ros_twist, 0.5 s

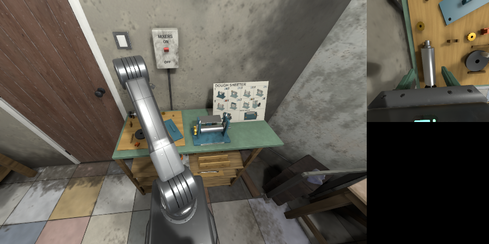R 686 212 135, 0 0 -100, -100 -1 0, 70. Base. Head -5 44. Camera -86 -6 684, 71 -7 -70, -9 -100 0

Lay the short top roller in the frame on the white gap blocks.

twist: {linear: {x: -0.006, y: 0.055, z: -0.099}, angular: {x: 0.00, y: 0.00, z: -0.02}}
gripper: {position: 0.070}
cmd_vel: {linear: {x: 0.000, y: 0.000}, angular: {z: 0.000}}
head: {pan: 0.00, tilt: 0.00}
